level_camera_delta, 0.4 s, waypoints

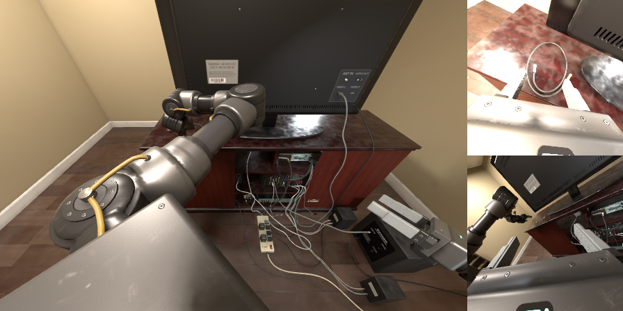R 345 325 197, -51 7 85, 79 43 44, 110. L -246 407 671, -16 60 78, 97 -4 22, 73. Head 45 41. Camera 1161, 0 66 75, 100 0 0

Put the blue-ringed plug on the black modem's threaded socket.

R500500500 L456554577478489498451 E501500
